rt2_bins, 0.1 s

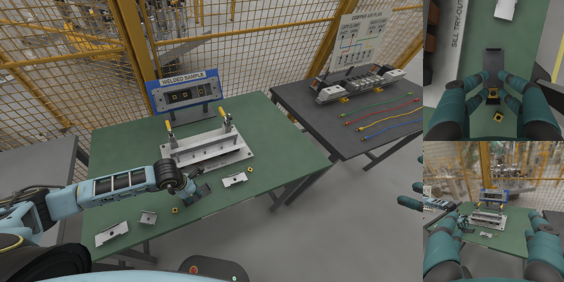R 318 -332 1251, 66 72 -21, 73 -68 -3, 112, tips 19 -66 131, 19 66 131, -19 66 131, -19 -66 131. L 373 123 873, 19 -22 -96, -76 -65 0, 11, tips 19 14 131, 19 -13 131, -19 -15 131, -19 15 131. Base. Camera 127 11 1506, 63 10 -77, 15 -99 0

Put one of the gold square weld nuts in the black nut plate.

0 128 128 128 128 128 128 0 128 128 128 128 128 128 128 128 128 128 128 128 128 128 128 128 128 128 228 128 128 128 128 128 128 128 129 128 128 128 128 128 128 128
